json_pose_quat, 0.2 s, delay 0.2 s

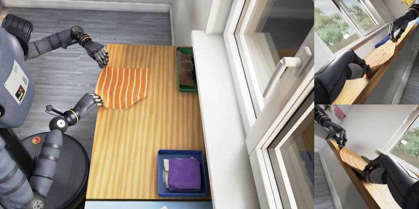R 358 113 788, 44 54 -72, 45 56 69, 0, tips 17 48 124, 21 60 125, 4 51 126, -12 48 120, -28 52 109. L 355 342 789, 49 -49 -72, -51 51 -69, 0, tips 13 -54 121, 22 -46 124, 3 -51 127, -13 -47 122, -27 -49 109. Base. Camera 577 -668 1846, 4 59 -80, 100 0 5
{"right": {"position": [0.358, 0.113, 0.788], "rotation": [0.126, 0.311, 0.873, 0.353], "gripper": 0.000, "thumb": [0.017, 0.048, 0.124], "index": [0.021, 0.060, 0.125], "middle": [0.004, 0.051, 0.126], "ring": [-0.012, 0.048, 0.120], "little": [-0.028, 0.052, 0.109]}, "left": {"position": [0.355, 0.342, 0.789], "rotation": [0.143, -0.353, 0.858, -0.343], "gripper": 0.000, "thumb": [0.013, -0.054, 0.121], "index": [0.022, -0.046, 0.124], "middle": [0.003, -0.051, 0.127], "ring": [-0.013, -0.047, 0.122], "little": [-0.027, -0.049, 0.109]}, "base": [0.000, 0.000, 0.000]}

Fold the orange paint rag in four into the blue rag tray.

{"right": {"position": [0.360, 0.114, 0.798], "rotation": [0.125, 0.312, 0.874, 0.352], "thumb": [0.017, 0.063, 0.117], "index": [0.020, 0.052, 0.122], "middle": [0.004, 0.044, 0.122], "ring": [-0.012, 0.049, 0.120]}, "left": {"position": [0.357, 0.343, 0.798], "rotation": [0.143, -0.353, 0.858, -0.344], "thumb": [0.020, -0.083, 0.103], "index": [0.018, -0.027, 0.114], "middle": [0.006, -0.035, 0.118]}}
